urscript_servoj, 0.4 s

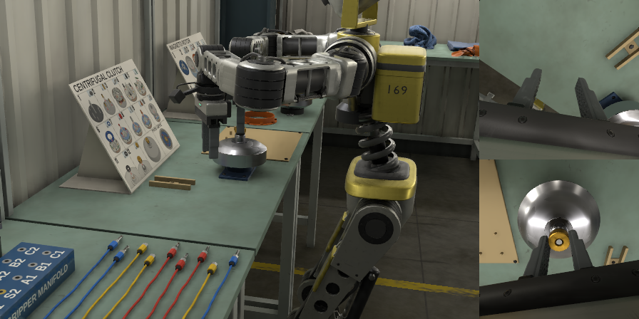R joints 85 18 -84 113 -93 96 79, 334 -10 122, 0 0 -100, -27 96 0, 28. L joints 98 71 -95 129 -86 90 -89, 333 261 136, 0 0 -100, 54 -84 0, 50. Torso joints 429. Base. Camera -89 1574 560, 25 -92 -31, -96 -27 3
servoj([1.4821, 0.3190, -1.4721, 1.9751, -1.6167, 1.6700, 1.3751]) # right
rq_move(189) # right
servoj([1.7129, 1.2317, -1.6604, 2.2586, -1.5038, 1.5785, -1.5450]) # left
rq_move(138) # left
set_torso([0.429])
set_base([0.000, 0.000, 0.0000])

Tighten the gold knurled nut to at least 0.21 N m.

servoj([1.4737, 0.3194, -1.4641, 1.9756, -1.6219, 1.6762, 1.7960]) # right
rq_move(255) # right
set_base([0.000, 0.000, -0.0004])
